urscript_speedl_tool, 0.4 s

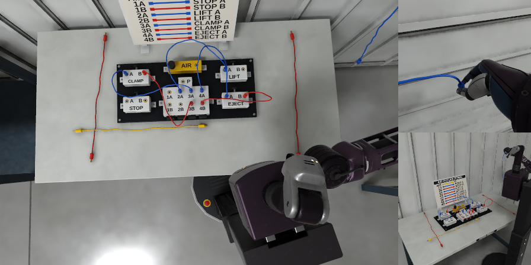R 626 674 470, 58 60 56, -21 -55 81, 2, tips 13 30 104, 13 50 105, 6 38 53, -8 36 47, -18 35 42. Base. Camera 2113, -1 99 11, 100 1 0

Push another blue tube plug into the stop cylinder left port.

speedl(in_tool([0.004, 0.001, -0.001, 0.00, 0.00, 0.00]), a=5)
rq_move(254)
set_thumb([0.000, 0.000, 0.000])
set_index([0.000, 0.000, 0.000])
set_middle([0.000, 0.000, 0.000])
set_ring([0.000, 0.000, 0.000])
set_little([0.000, 0.000, 0.000])
set_base([0.000, 0.000, 0.000])
